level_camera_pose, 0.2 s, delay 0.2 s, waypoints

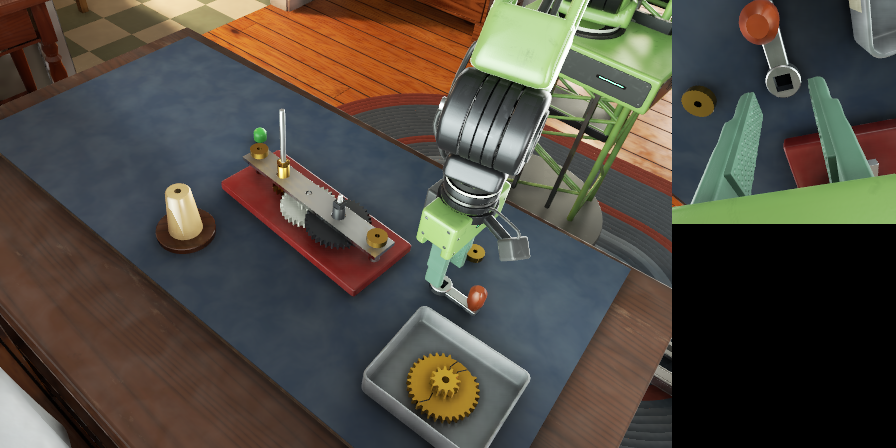R 171 559 449, 0 100 0, -70 0 -72, 38. Camera 606, 4 73 69, 100 -5 0
R543640362500600500430500428038

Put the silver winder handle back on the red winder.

R543648362500600500430500429038
